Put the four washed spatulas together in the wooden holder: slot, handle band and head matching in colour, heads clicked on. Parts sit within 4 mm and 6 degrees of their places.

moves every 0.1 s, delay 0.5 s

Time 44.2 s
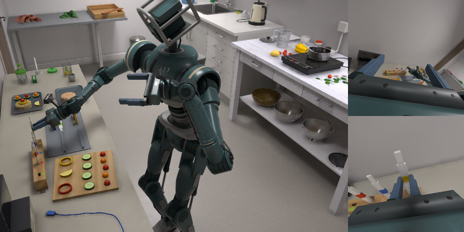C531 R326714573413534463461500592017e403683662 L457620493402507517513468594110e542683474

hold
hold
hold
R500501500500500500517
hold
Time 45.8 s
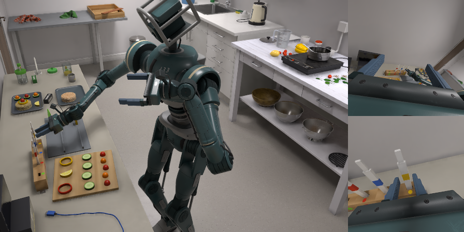C531 R329720575413534463461500592034e406686663 L457620493402507517513468594110e542683474

R505497502
R501499501
hold
hold
hold
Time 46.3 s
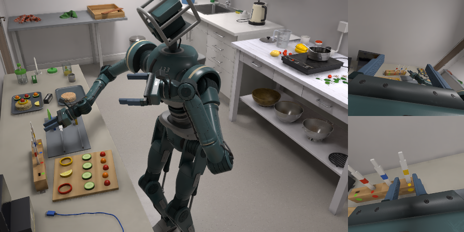C531 R339714579413534463461500592034e407681670 L457620493402507517513468594110e542683474

R499500501500501500500
R499500503500502499500e502503500
R499499505501502498500e504504501
R499499507501503496500e506506502
R498499510501504495500e507507502
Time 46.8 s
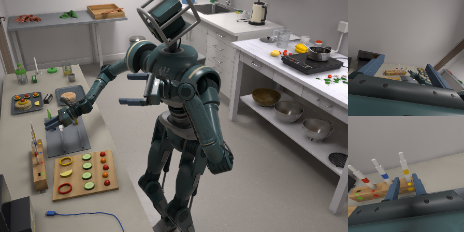C531 R339714579413534463461500592034e407680670 L457620493402507517513468594110e542683474

R498500513502505494500e509508502
R498501516502506494500e510509502
R499501519502506492500e512510503
R501502523503505491500e515511505
R502502526503505490500e517511506
